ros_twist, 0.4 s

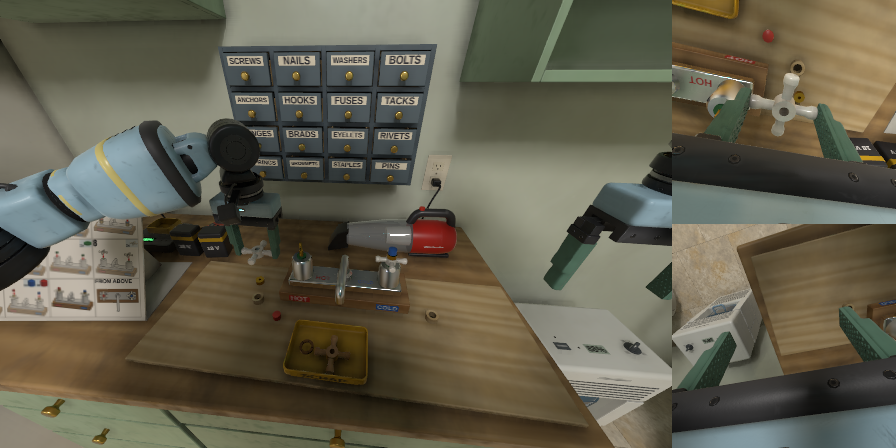R 425 -301 244, -1 0 -100, 0 100 0, 110. L 523 215 164, 0 1 -100, 1 100 1, 67. Base. Head 7 32. Camera 188 11 455, 84 11 -54, 12 -99 0

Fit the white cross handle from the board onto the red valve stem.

right_twist: {linear: {x: 0.000, y: 0.000, z: 0.000}, angular: {x: 0.00, y: 0.00, z: 0.00}}
right_gripper: {position: 0.110}
left_twist: {linear: {x: 0.114, y: -0.145, z: 0.043}, angular: {x: 0.00, y: 0.00, z: 0.00}}
left_gripper: {position: 0.059}
cmd_vel: {linear: {x: 0.000, y: 0.000}, angular: {z: 0.000}}
head: {pan: 0.00, tilt: 0.00}
